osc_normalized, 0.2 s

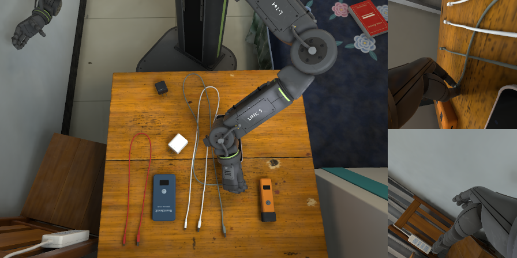R 455 -338 698, 49 85 17, 86 -51 4, 81, tips 13 -10 103, 18 89 104, 3 90 105, -11 90 102, -24 88 86. L 441 544 668, -20 54 -82, -93 -36 -1, 0, tips 13 -34 104, 13 -49 106, 5 -37 54, -8 -35 48, -18 -35 44. Base. Camera 628 511 1551, -27 -20 -94, -59 81 0

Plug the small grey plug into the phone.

[0.000, 0.000, 0.000, 0.000, 0.000, 0.000, -1.00, 0.000, 0.000, 0.000, 0.000, 0.000, 0.000, 0.000, 0.000, 0.000, 0.000, 0.000, 0.000, 0.000, 0.000, 0.000, 0.000, 0.000, 0.000, 0.000, 0.000, 0.000, 0.99, 0.006, -0.006, 0.001, 0.005, 0.014, -0.005, 0.000, 0.000, 0.000, 0.000, 0.000, 0.000, 0.000, 0.000, 0.000, 0.000, 0.000, 0.000]
